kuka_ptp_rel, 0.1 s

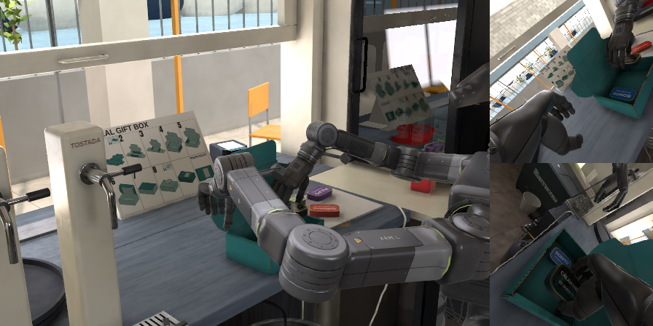R joints 74 35 -56 91 83 -76 -33, 535 -110 116, 23 -7 -97, 22 98 -2, 50, tips 15 13 124, 21 79 125, 4 78 125, -12 76 121, -27 75 109. L joints 103 57 -89 95 100 -49 -3, 551 209 203, 20 -17 -97, -73 63 -26, 41, tips 15 -18 124, 21 -75 125, 4 -75 125, -13 -75 122, -28 -78 109. Torso joints 378. Base. Camera -116 1232 729, 48 -82 -31, -86 -50 -2

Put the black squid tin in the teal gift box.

R: PTP_REL {A1 -0.30, A2 -0.53, A3 0.01, A4 -0.69, A5 0.32, A6 0.26, A7 -1.29}
R: GRIP(35.4)
L: PTP_REL {A1 0.02, A2 0.02, A3 0.00, A4 0.05, A5 -0.02, A6 0.00, A7 0.04}
L: GRIP(40.9)
